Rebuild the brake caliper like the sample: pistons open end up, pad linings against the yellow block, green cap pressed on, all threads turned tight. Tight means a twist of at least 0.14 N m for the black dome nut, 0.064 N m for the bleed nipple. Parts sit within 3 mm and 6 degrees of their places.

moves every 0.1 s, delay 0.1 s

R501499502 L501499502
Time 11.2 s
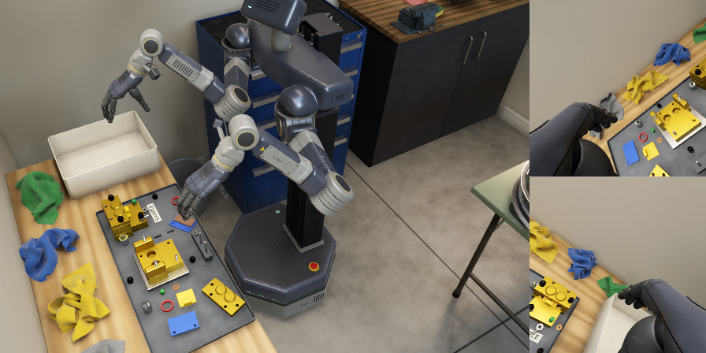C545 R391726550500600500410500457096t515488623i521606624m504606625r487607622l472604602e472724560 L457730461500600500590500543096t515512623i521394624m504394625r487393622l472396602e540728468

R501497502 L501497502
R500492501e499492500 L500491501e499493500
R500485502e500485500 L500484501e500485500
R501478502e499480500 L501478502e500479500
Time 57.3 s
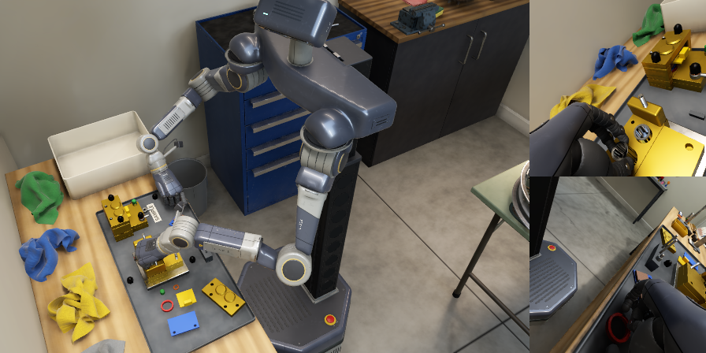C545 R419815538500600500562500422028t516517606i516577607m506544575r490540566l478539559e445742613 L413797464497598518600504497015t520468623i526438625m504439625r490457554l478458550e516759433

L504517498
L504519497
L504522497
L504524497i495522492
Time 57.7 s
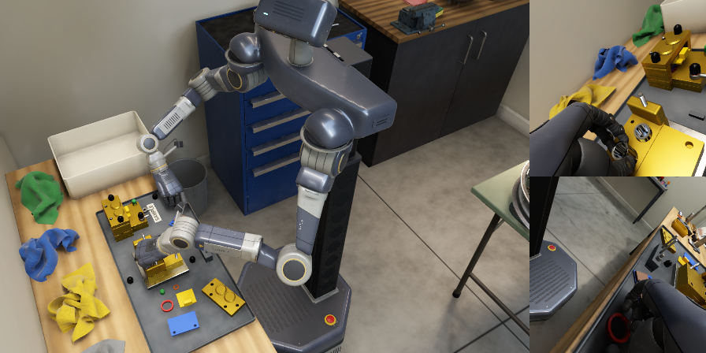C545 R419815538500600500562500422028t516517606i516577607m506544575r490540566l478539559e445742613 L413797464496598518600505497014t523467623i526437626m504439624r490457554l478458550e516760433

hold
hold
L503516497
hold
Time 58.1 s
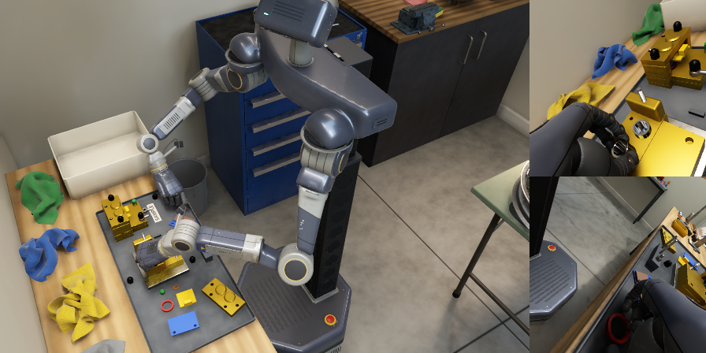C545 R419815538500600500562500422028t516517606i516577607m506544575r490540566l478539559e445742613 L414799464495598518600506497012t529465622i527436626m504441623r490457555l478458551e517761434

hold
L503511496t494471487i495519493m501512494
L503507496t496488496i497508498m501505498
L502503496t500501500i500499500m500499500
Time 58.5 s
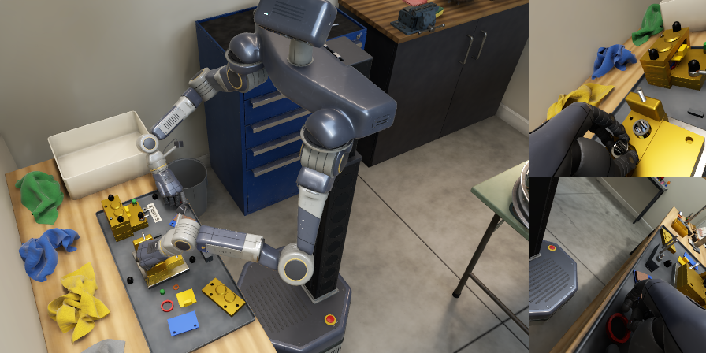C545 R419815538500600500562500422028t516517606i516577607m506544575r490540566l478539559e445742613 L414799464495598518600505497012t529465622i527436626m504441623r490457555l478458551e517761434

L503500496t499502500i500498500m500498500
L502498496t499503500i500498499m499497500
L502497497t498504500i500498499m499496500
L502494498t493509501i499494499m500491501r500501502l500500502
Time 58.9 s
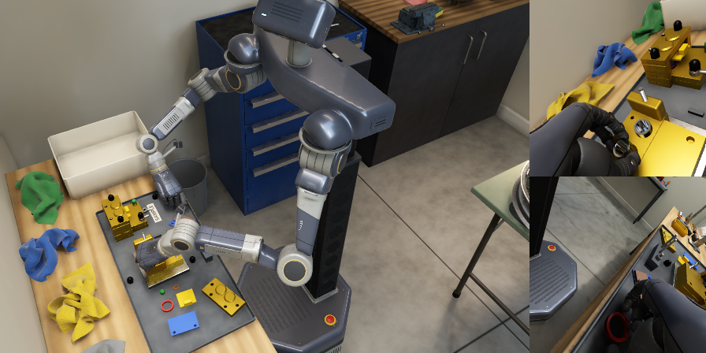C545 R419815538500600500562500422028t516517606i516577607m506544575r490540566l478539559e445742613 L414799464497598519600504498018t531468622i527432626m504439623r490457556l478458551e517761434

L502491498498500500500t490511502i497495499m502492501r500502506l500501503
L501490500493500499500t488511502m502494501r500502504l501502506
L500491502488500498500t486507501i498501500m502498501r500503504l501501503e485491493
L500492502488500498500t485503500m501499501r500502504
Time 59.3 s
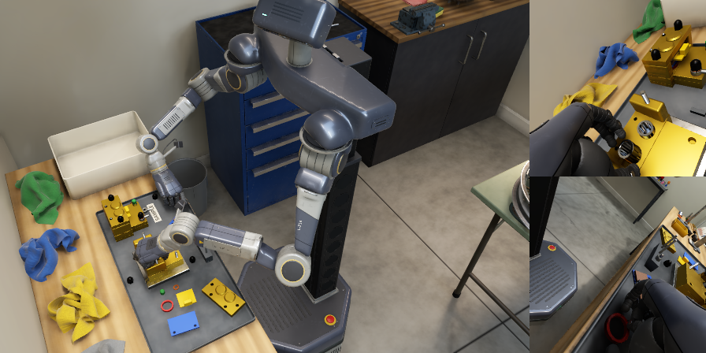C545 R419815538500600500562500422028t516517606i516577607m506544575r490540566l478539559e445742613 L414795464498599511600503498036t521480624i525427625m505430624r490459560l478460555e516760433

L500494501491500498500t486500499l500500502
L500496499495500499500t488497499
Lt492493499r500500502
Lt494491499l500500502
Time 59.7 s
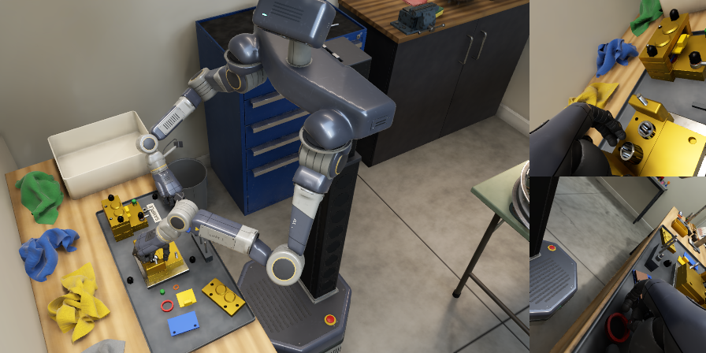C545 R419815538500600500562500422028t516517606i516577607m506544575r490540566l478539559e445742613 L414793464500600500600500498042t511486625i524429625m506429625r490461564l478460557e511757431

Lt496489499r500499501
Lt497488498r500499501
Lt498488498
Lt499487498
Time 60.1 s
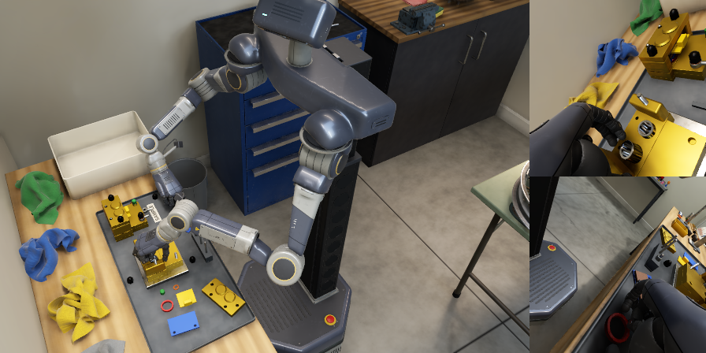C545 R419815538500600500562500422028t516517606i516577607m506544575r490540566l478539559e445742613 L414793464500600500600500498039t510483625i524429625m506429625r490460565l478460559e511757431

Lt500487498i499500500l501501501
Lt501486498
Lt502486498
Lt502486498
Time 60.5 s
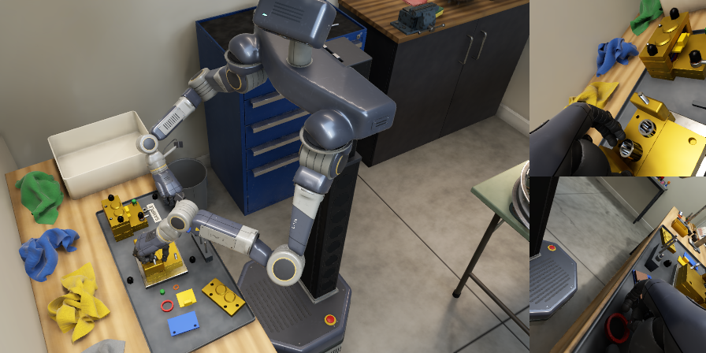C545 R419815538500600500562500422028t516517606i516577607m506544575r490540566l478539559e445742613 L414793464500600500600500498037t511481625i523429625m506429625r490460566l479461560e511757431

Lt502486497
Lt503486497
Lt503486497
hold
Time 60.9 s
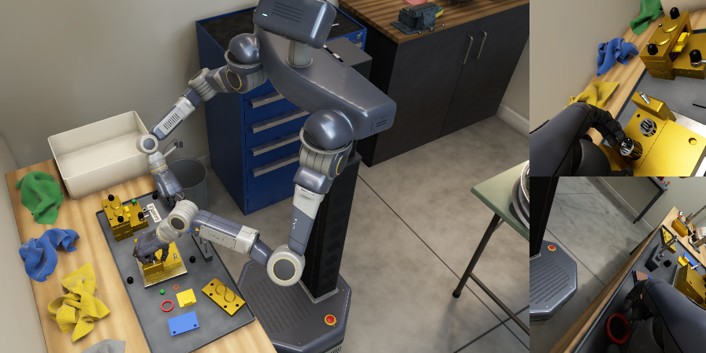C545 R419815538500600500562500422028t516517606i516577607m506544575r490540566l478539559e445742613 L415793464500600500600500498033t513478624i523429625m506429625r490460566l479461560e511757431

Lt502488498
hold
L501500500500501500500t499498501i500504500m500504500
L501498502500504500500t499496502i500512500m500512500
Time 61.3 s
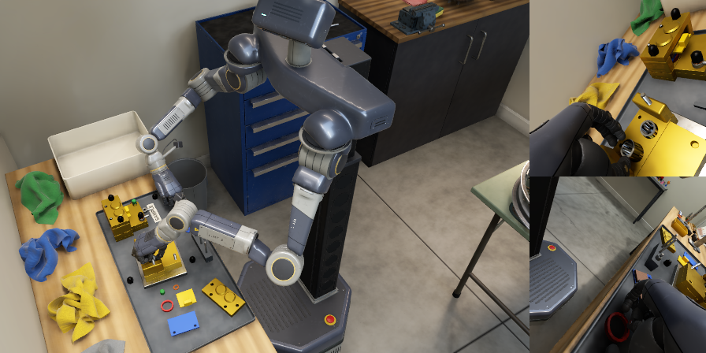C545 R418815538500600500562500422028t516517606i516577607m506544575r490540566l478539559e445742613 L414793464500600500600500497021t516466622i523429625m506429625r490460566l479461560e510757431

L499496503500508500500t499497502m500512500
L498497504500510500500t499500501i500511500m500506500
L497498505500510500500t500499501m500504500
L498499503500507500500t500497499i500502499m500503499l500500499
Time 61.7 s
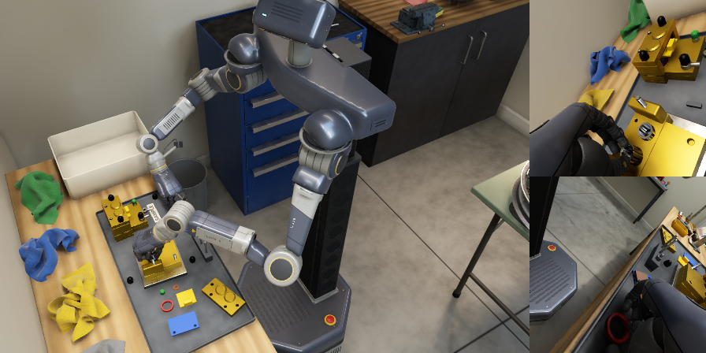C545 R419815538500600500562500422028t516517606i516577607m506544575r490540566l478539559e445742613 L413792465500600499599500485008t515464624i523441626m506440626r490460566l479461560e509755430

Lt500499500i500501500m500503500l500499500
Ll500499500
Ll500500501
hold
Ll500501500
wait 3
L502504500
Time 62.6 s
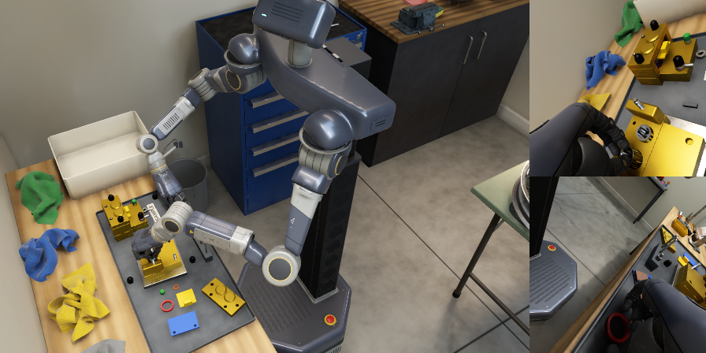C545 R419815538500600500562500422028t516517606i516577607m506544575r490540566l478539559e445742613 L412792466500600499598500481004t515463624i523443626m506443626r490460566l478461560e508754429

L502509501
L502510501
L503510500
L502512499
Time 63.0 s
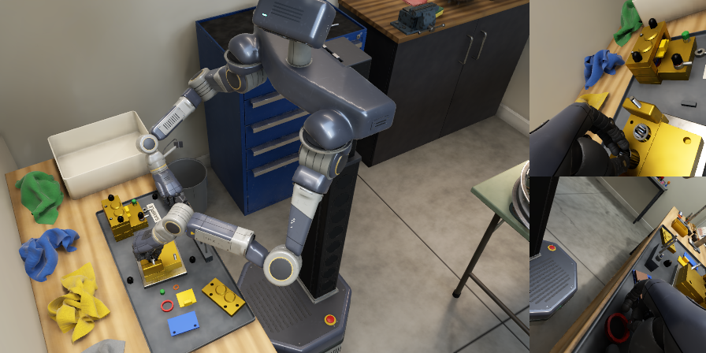C545 R419815538500600500562500422028t516517606i516577607m506544575r490540566l478539559e445742613 L412794466500600500598500481004t515463624i523444625m506443626r490460566l478461560e509755430

L502514499i501498500
L502513499m500499500
L502512498
L502511498
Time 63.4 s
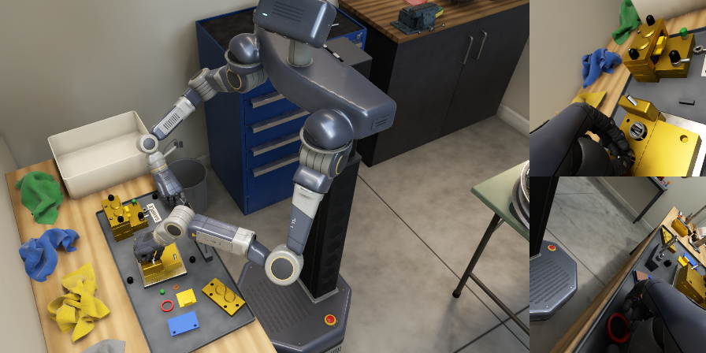C545 R419815538500600500562500422028t516517606i516577607m506544575r490540566l478539559e445742613 L412797466499600500598501481005t515465625i523445624m506445624r490460566l478461560e510756431

L502511498500500499500t500497500i501496502
Lm500497502
Lt500497499i501495502
Rt500504500i500496500 Lt500501499i501490502m501492502
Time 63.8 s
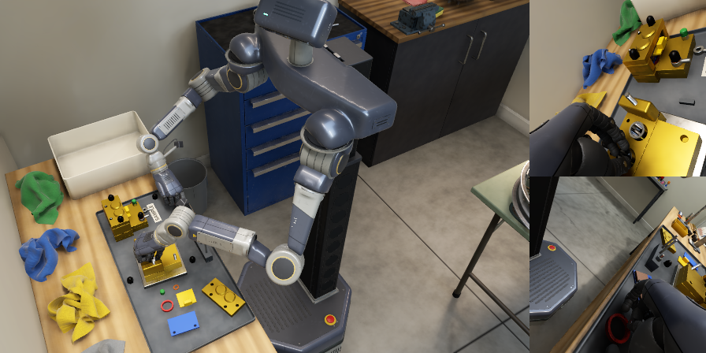C545 R419815538500600500562500422028t516517606i516577607m506544575r490540566l478539559e445742613 L412797466499600500598501481005t515465625i524446624m506444624r490460566l478461560e510756431

Rt500505500i500495500 Lt500503499i501486502m501489502
Lt500504499i501485502m501488502
Rt501503500i501495500 Lt500505499i501484502m500488502
Ri501495500 Li501484503m500489503
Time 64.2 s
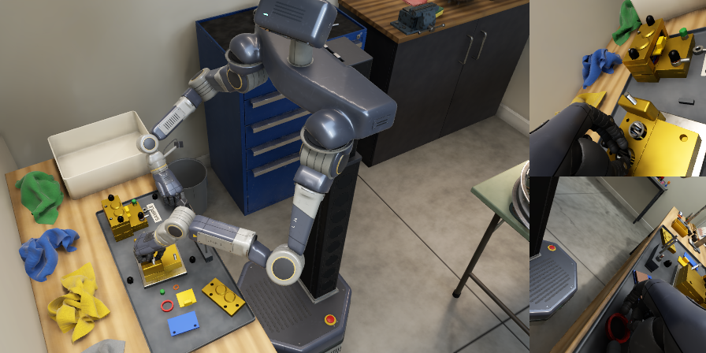C545 R419815538500600500562500422022t516522606i517572607m506544575r490540566l478539559e445742613 L413797466499600500598501481011t515465623i524438625m506440623r490460566l478461560e510756431

Lt500506501i500501500m500489504
Rt500498500i500499500m500500499 Lt500502501i499505499m500494503
Rt500500499m500500497r500500498l501500498 Lt500500501i499507499m500497503r500500498l501499498
Rt500503499i500498499r500500497 L502507499r500500497
